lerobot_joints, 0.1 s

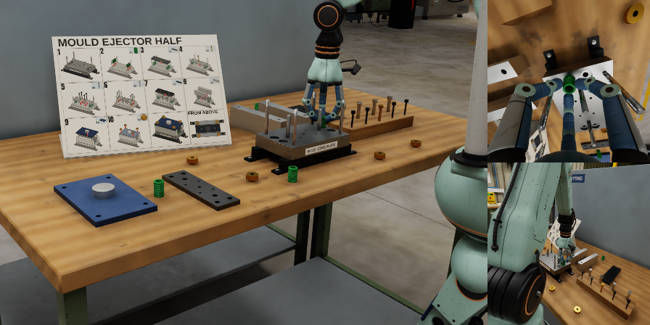R joints -31 20 119 -3 38 -100, 354 218 991, -1 0 -100, -70 71 0, 22, tips 0 -19 146, 16 10 146, -16 9 147. Torso joints 318. Base. Camera -606 1267 1380, 72 -60 -35, -63 -78 4
{"j1.pos": -31.4, "j2.pos": 19.8, "j3.pos": 119.3, "j4.pos": -3.4, "j5.pos": 37.7, "j6.pos": -100.4, "grip.pos": 15, "thumb_x.pos": 0.0, "thumb_y.pos": -19.1, "thumb_z.pos": 146.3, "index_x.pos": 16.4, "index_y.pos": 10.3, "index_z.pos": 146.4, "middle_x.pos": -16.2, "middle_y.pos": 8.9, "middle_z.pos": 146.6, "t1.pos": 318.2, "forward.pos": 0.0, "left.pos": 0.0, "turn_left.pos": 0.0}

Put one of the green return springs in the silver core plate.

{"j1.pos": -31.4, "j2.pos": 19.8, "j3.pos": 119.3, "j4.pos": -3.4, "j5.pos": 37.7, "j6.pos": -100.5, "grip.pos": 19, "thumb_x.pos": 0.0, "thumb_y.pos": -21.0, "thumb_z.pos": 146.3, "index_x.pos": 18.1, "index_y.pos": 11.1, "index_z.pos": 146.5, "middle_x.pos": -18.9, "middle_y.pos": 10.6, "middle_z.pos": 146.6, "t1.pos": 318.2, "forward.pos": 0.0, "left.pos": 0.0, "turn_left.pos": 0.0}
